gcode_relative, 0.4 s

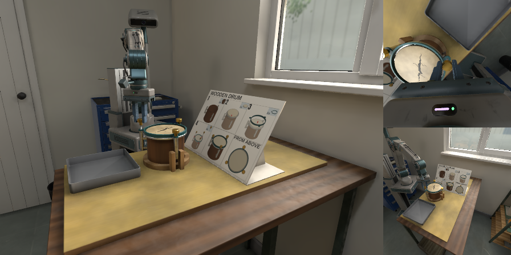R 453 -292 1051, 0 -1 -100, -91 -41 1, 24. Base. Camera 1157 -791 1252, -63 72 -27, 75 66 0

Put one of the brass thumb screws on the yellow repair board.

G91 G1 X20.7 Y-25.9 Z53.6 A0.1 B-2.4 C-19.6 S13.3
